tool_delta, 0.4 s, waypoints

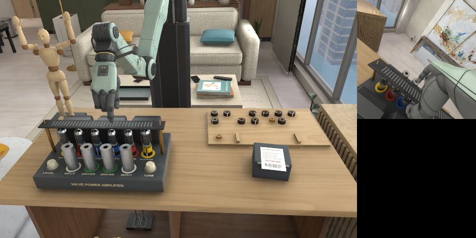R -236 474 811, 0 100 -1, -1 -1 -100, 46, tips 18 12 147, 20 101 148, 8 52 90, -13 48 79. Base. Camera 703, -2 53 85, 100 4 0

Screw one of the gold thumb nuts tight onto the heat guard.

R500500500500500500565t501476500i510524501m497566560r500500499 B500500500
